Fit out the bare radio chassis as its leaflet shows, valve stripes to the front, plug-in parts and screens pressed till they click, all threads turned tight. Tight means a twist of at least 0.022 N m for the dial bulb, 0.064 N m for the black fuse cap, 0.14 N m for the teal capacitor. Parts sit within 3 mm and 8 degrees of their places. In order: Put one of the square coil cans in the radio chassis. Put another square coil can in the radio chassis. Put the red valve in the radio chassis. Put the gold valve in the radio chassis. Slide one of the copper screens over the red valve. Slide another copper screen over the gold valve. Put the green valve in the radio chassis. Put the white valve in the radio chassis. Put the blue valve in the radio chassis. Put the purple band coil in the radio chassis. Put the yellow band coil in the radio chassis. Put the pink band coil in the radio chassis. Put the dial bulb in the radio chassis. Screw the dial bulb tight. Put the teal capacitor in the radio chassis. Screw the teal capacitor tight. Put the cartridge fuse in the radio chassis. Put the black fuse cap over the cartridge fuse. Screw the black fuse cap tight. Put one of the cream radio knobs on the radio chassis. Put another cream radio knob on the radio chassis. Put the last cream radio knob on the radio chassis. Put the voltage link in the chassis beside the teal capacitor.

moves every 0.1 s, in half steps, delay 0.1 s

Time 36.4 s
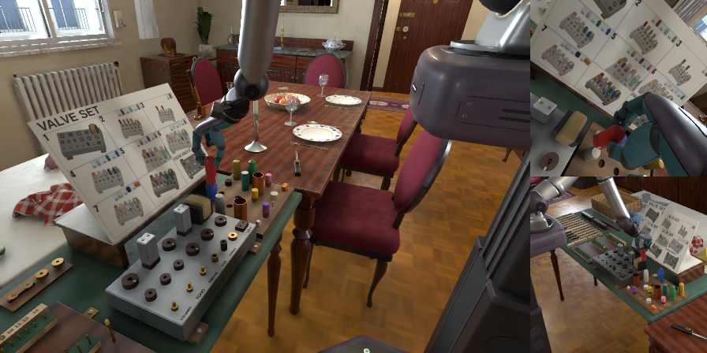C528 R466588419500600500408500539021t515529624i524565625m506564625r490543556l478542551e507454386

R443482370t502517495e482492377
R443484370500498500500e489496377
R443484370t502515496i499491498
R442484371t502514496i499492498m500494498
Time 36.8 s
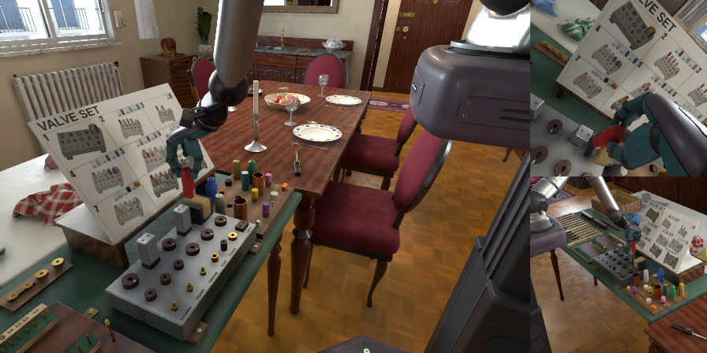C528 R456585397500600500408500538021t515529624i524565625m506564625r490543556l478542551e504452365

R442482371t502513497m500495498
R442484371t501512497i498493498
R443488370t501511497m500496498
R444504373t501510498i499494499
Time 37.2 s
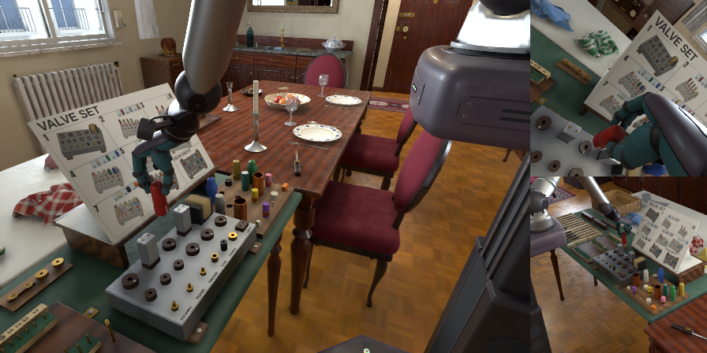C528 R446583376500600500408500538021t515528624i524565625m506564625r490543556l478542551e505453346

R448526378t501509498m500497499
R456554398t501510498i499494498
R468582425t501509498
R481592456t501508498i499495498m500497499
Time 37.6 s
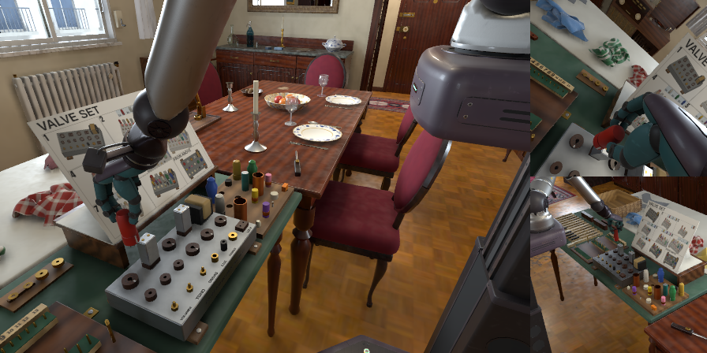C528 R438588356501600500408501538021t515528624i524565625m506564625r490543556l478542551e507460328

R493584481t501507498
R500560493t502509498
R503532499t502512497i498493498m500496498
Rt502514496i498492498m500494498
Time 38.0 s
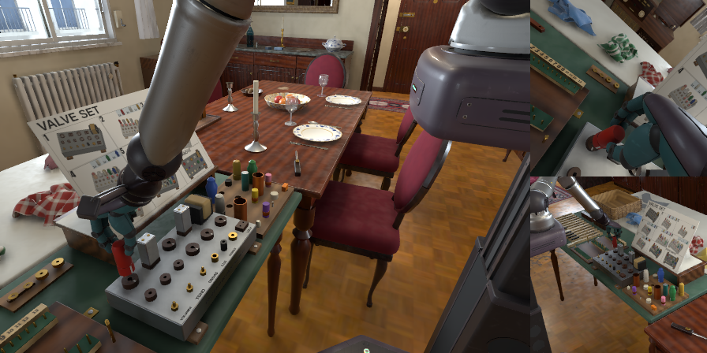C528 R436601352501600500408501538022t515528624i524565625m506564625r490543556l478542551e506475322

hold
Rt502515496i499491498
hold
hold
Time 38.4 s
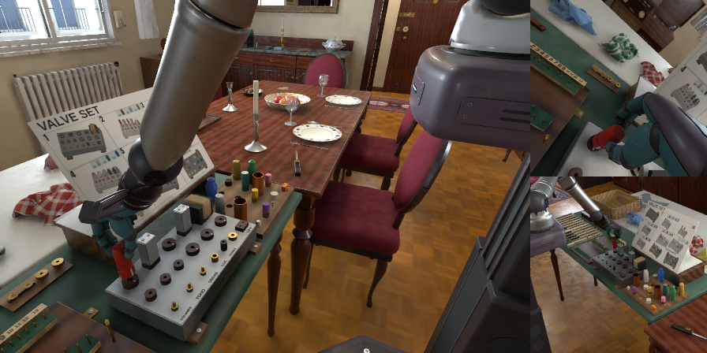C528 R436602352500600500408500538021t515529624i524565625m507564625r490543556l478542551e506477322

Rt501512497i498492498m499495498
Rt501511497i498493498m499496498
Rt501509498i499494499m500496499
Ri499494498m500497499
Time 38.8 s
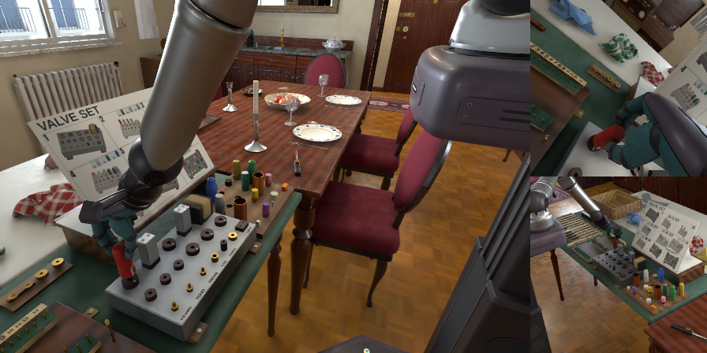C528 R436602352500600500408500538021t515529624i524565626m506564625r490543556l478542551e506477322

hold
Rt501508498m500497499
hold
Rt501511497i499493498
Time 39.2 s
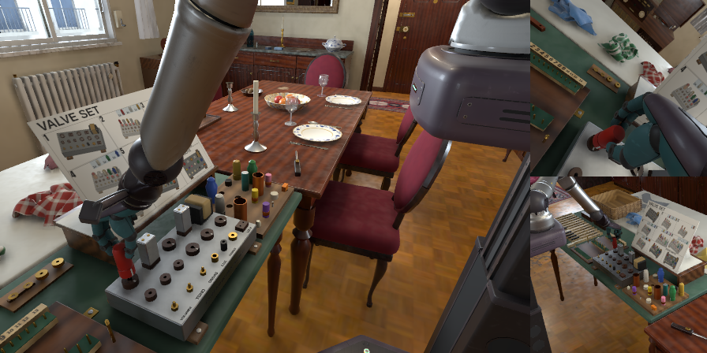C528 R436602352500600500408500538022t515528624i524565625m506564625r490543556l478542551e506477322

R503498502t501512497m500496499
R502502504499500502500
R503506507498500503500m500495498
R503510507
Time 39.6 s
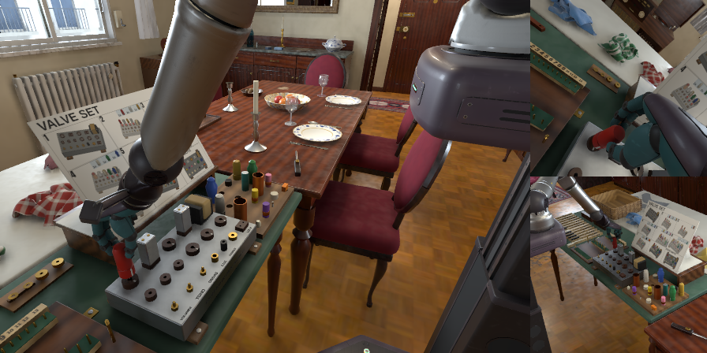C528 R436603352500600500408500538021t515528624i524565625m506564625r490543556l478542551e506477322

R504510505
R503510502
R502508501
R502506501
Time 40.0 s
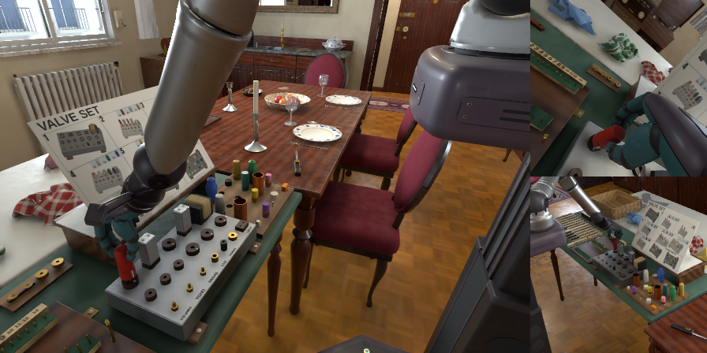C528 R436604353499600499407500538021t515528624i524565625m506564625r490543556l478542551e505478323

hold
hold
hold
hold
